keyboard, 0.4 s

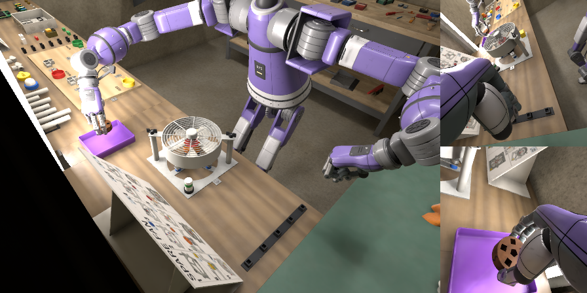R -388 647 753, 0 100 -1, 24 -1 -97, 51, tips 17 13 125, 24 79 125, 6 78 125, -10 43 56. L 313 523 435, 0 100 0, 86 0 -51, 0, tips 21 -44 81, 18 -48 125, 6 -43 75, -10 -40 66. Base. Camera 727, 3 70 72, 100 -4 0

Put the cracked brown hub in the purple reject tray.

R> d2 f10 s1 x15
